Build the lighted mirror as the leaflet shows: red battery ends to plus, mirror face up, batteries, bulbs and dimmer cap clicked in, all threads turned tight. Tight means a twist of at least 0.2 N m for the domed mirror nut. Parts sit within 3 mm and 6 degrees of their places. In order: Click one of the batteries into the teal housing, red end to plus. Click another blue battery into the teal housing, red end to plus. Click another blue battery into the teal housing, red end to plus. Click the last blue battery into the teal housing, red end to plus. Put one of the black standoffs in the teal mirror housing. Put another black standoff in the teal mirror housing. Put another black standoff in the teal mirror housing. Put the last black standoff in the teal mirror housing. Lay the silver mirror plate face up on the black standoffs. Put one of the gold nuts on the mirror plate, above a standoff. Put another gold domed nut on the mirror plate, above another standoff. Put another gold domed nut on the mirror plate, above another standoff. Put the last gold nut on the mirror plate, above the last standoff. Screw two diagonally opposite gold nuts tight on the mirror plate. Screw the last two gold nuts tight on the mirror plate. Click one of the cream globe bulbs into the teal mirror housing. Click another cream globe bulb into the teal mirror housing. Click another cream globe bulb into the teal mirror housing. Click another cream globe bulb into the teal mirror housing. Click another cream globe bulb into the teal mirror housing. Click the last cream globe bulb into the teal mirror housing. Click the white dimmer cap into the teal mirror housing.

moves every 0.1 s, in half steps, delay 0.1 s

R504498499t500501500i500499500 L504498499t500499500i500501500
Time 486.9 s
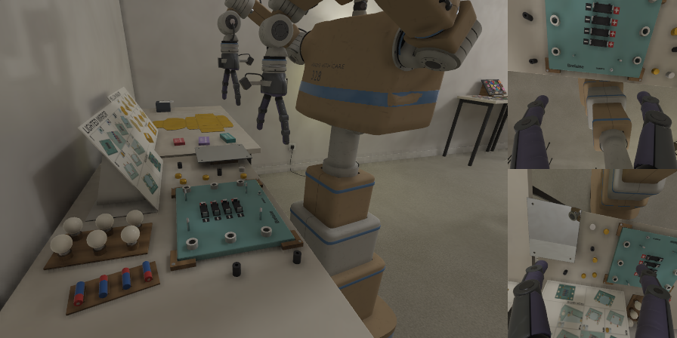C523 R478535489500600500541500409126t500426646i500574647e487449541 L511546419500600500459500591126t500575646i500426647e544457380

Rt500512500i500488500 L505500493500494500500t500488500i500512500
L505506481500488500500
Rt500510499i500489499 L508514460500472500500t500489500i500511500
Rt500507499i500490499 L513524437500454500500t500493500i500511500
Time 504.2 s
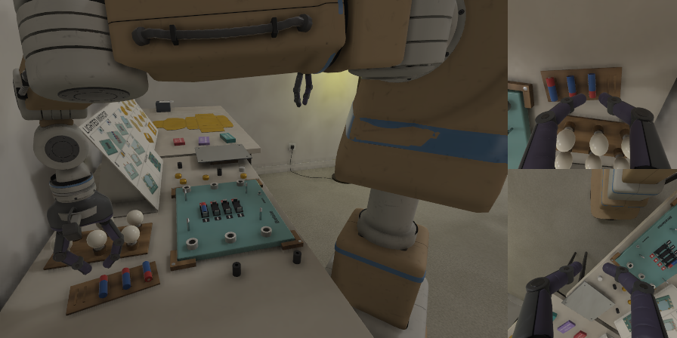C523 R539534473500600500445500417029t500477646i500523647e588449495 L426590344500600500411500455018t500517646i500483646e464498312

hold
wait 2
L504496501
L505494503
hold
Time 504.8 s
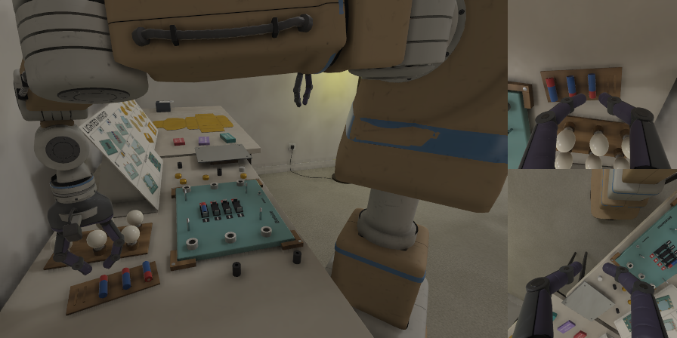C523 R539534473500600500445500417029t500477646i500523647e588449495 L426590345500600500410500456018t500517646i500483646e464498312

hold
hold
L505506495t500503500i500497500
L508518489500498500500
L508534489
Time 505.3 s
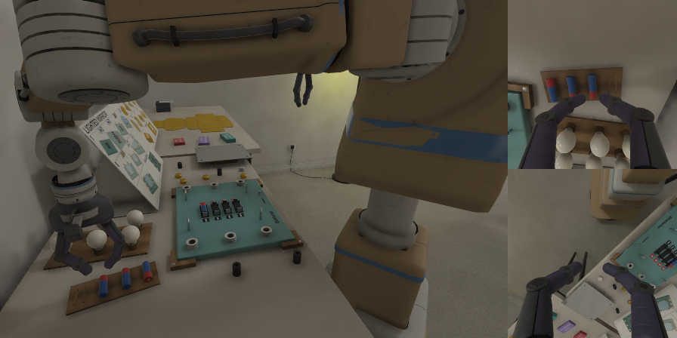C523 R539534473500600500445500417029t500477646i500523647e588449495 L427592344500600500411500455022t500520646i500482646e464499312

L505544493500498500500
L504542497
L504528499
L504512501
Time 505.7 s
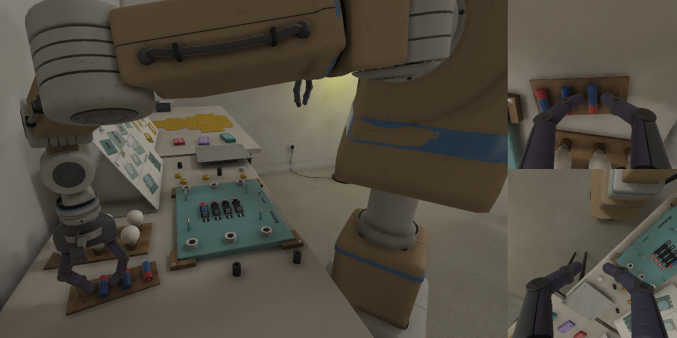C523 R539534473500600500445500417029t500477646i500523647e588449495 L427601343501600500411501454023t500520646i500481647e464504314

hold
hold
Lt500495500i500505500
hold
Li500505500
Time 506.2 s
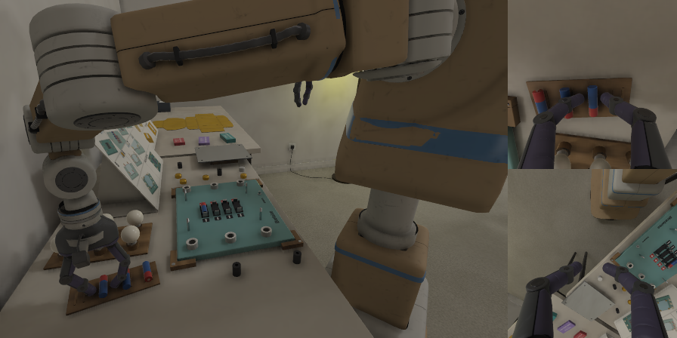C523 R539534473500600500445500417029t500477646i500523647e588449495 L427602343500600500411500454019t500518646i500482647e464504314

Lt500495500i500505500
Li500505500
Lt500495500i500505500
Lt500498499i500504498
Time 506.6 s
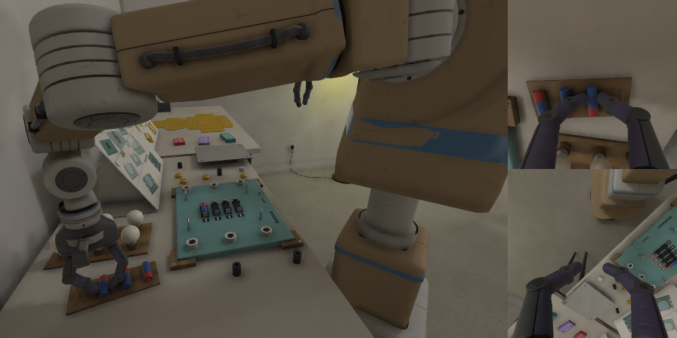C523 R539534473500600500445500417029t500477646i500523647e588449495 L427601343500600500411500454011t500514646i500486647e464504314

Lt500495498i500509496
L504494499t500493496i500512494
L504484499i500511495
L505470503t500492497i500512496
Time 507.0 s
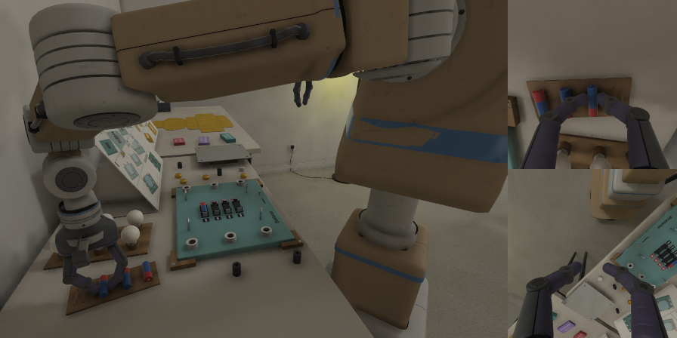C523 R539534473500600500445500417029t500477646i500523647e588449495 L427601343500600500411500454009t500513646i500488646e464504313

L514452516500502500500i500511496
L527440533500504500500
L543440560500506500500e494464517
L558452583498508500500e494464539
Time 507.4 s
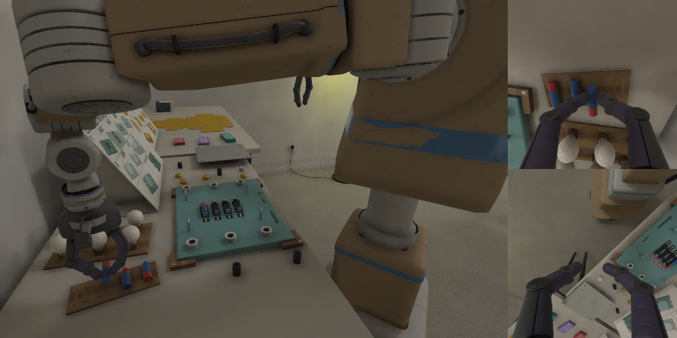C523 R539534473500600500445500417029t500477646i500523647e588449495 L431591348500600500410500456009t500513646i500488646e464498312

L568466595498508498500e492472560
L571478599500508498500e494482570
L575488602500508498500e499490579
L573494599500508500500e502488587
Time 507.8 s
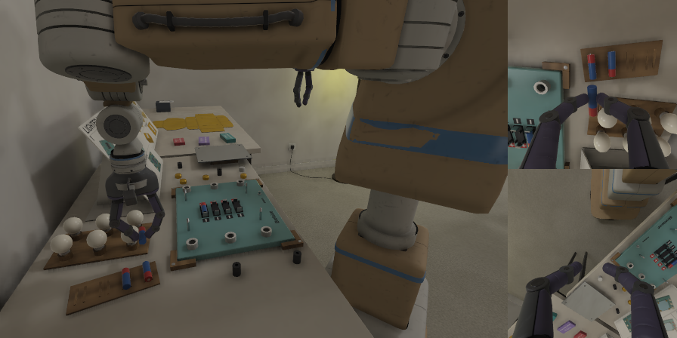C523 R539534473500600500445500417029t500477646i500523647e588449494 L444585368500600499408499462009t500513646i500488646e462493325

L573496599502508500500e507492588
L571496599502508500500e513502591
L571496601500508498500e524506598
L571500599500510498500e531508601
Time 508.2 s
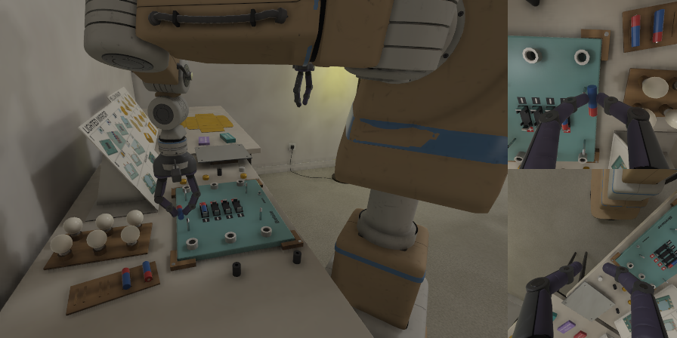C523 R539534473500600500445500417029t500477646i500523647e588450494 L459585390500600500406500467009t500513646i500488646e465492345

L563504586502508500500
L555506575502506500500
L537516545502504500500
L520516525
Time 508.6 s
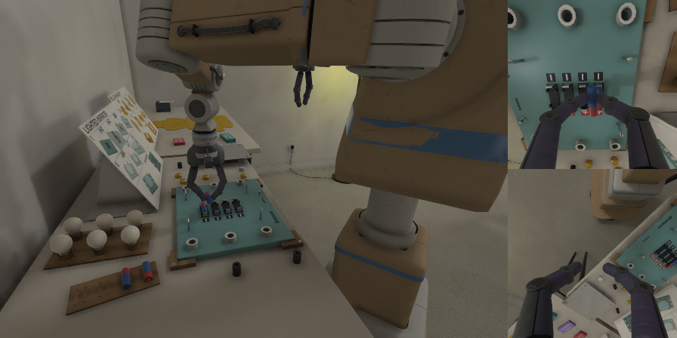C523 R539534474500600500445500417029t500477646i500523647e588450494 L472587407500600499404500472009t500513646i500488646e472495360

L507510507
L504500499500502500500
hold
hold
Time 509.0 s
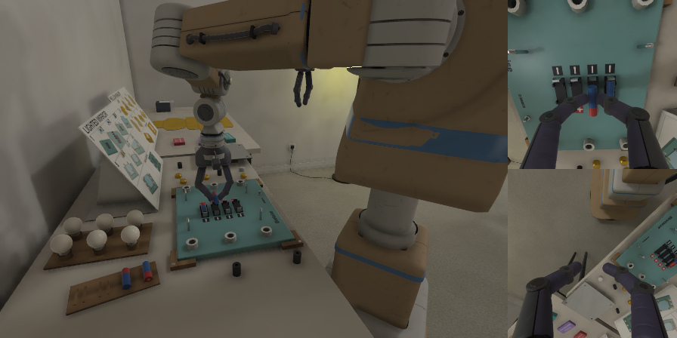C523 R539534474500600500445500417029t500477646i500523647e588450494 L473589409500600500404500473009t500513646i500488646e473496361

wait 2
L499498496
L499500494
L499500494
hold
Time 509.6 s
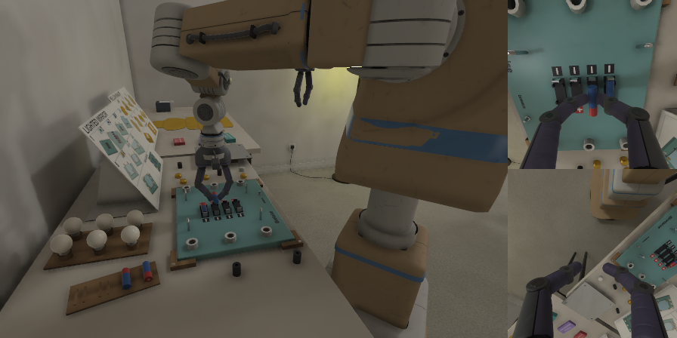C523 R539534474500600500445500417029t500477646i500523647e588450495 L473589409500600500404500473009t500513646i500488646e472496361

hold
L502508502500498500500
L501520504
L502524502
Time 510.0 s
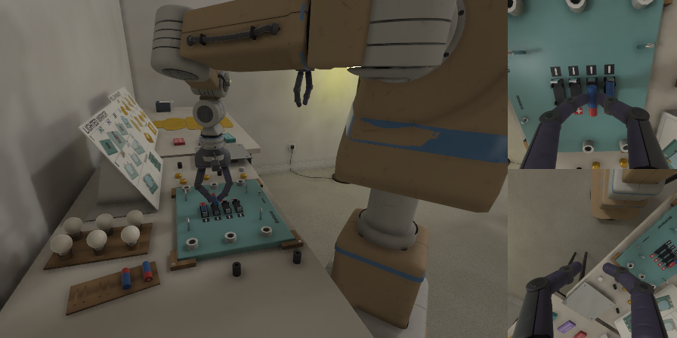C523 R539534474500600500445500417029t500477646i500523647e588450494 L473591410500600500404500472009t500513646i500488646e473498362

L502520500
L502516498
L502514498
L502512498
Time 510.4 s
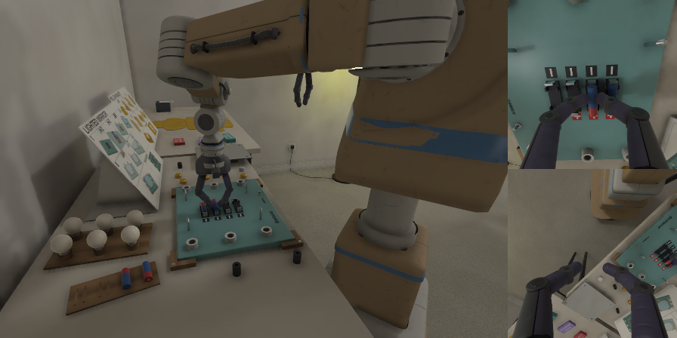C523 R539534474500600500445500417029t500477646i500523647e588450494 L473596410500600500404500472009t500513646i500488646e474500363

L502510498
L502512498
L500512498
hold
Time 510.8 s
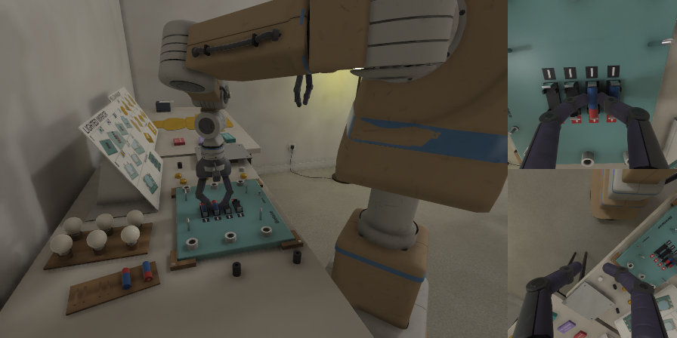C523 R539534473500600500445500417029t500477646i500523647e588450494 L473597410500600500404500472009t500513646i500488646e474502363

hold
L502500498
L502494498
L502494498
